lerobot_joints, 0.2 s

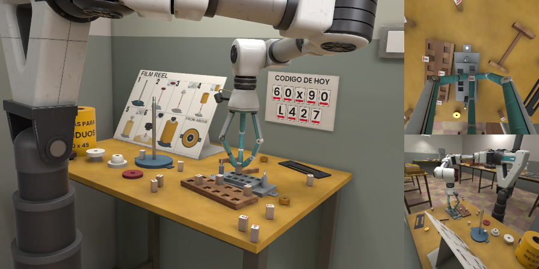R joints 83 47 -96 102 -98 79 -100, 478 -155 858, 0 1 -100, 91 -41 -1, 14, tips 0 -14 199, 12 8 199, -10 6 198. Torso joints 378. Base. Camera -329 -737 1162, 73 65 -23, 67 -74 3
{"j1.pos": 82.9, "j2.pos": 47.1, "j3.pos": -96.1, "j4.pos": 102.0, "j5.pos": -98.2, "j6.pos": 78.9, "j7.pos": -99.6, "grip.pos": 8, "thumb_x.pos": 0.0, "thumb_y.pos": -14.3, "thumb_z.pos": 199.0, "index_x.pos": 12.2, "index_y.pos": 8.3, "index_z.pos": 199.3, "middle_x.pos": -9.9, "middle_y.pos": 6.0, "middle_z.pos": 198.2, "t1.pos": 377.9, "forward.pos": 0.0, "left.pos": 0.0, "turn_left.pos": 0.0}

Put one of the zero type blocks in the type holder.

{"j1.pos": 83.0, "j2.pos": 47.0, "j3.pos": -96.1, "j4.pos": 102.1, "j5.pos": -98.4, "j6.pos": 78.9, "j7.pos": -99.4, "grip.pos": 0, "thumb_x.pos": 0.0, "thumb_y.pos": -11.9, "thumb_z.pos": 198.1, "index_x.pos": 9.3, "index_y.pos": 4.5, "index_z.pos": 198.2, "middle_x.pos": -9.4, "middle_y.pos": 5.8, "middle_z.pos": 198.1, "t1.pos": 377.9, "forward.pos": 0.0, "left.pos": 0.1, "turn_left.pos": 0.0}
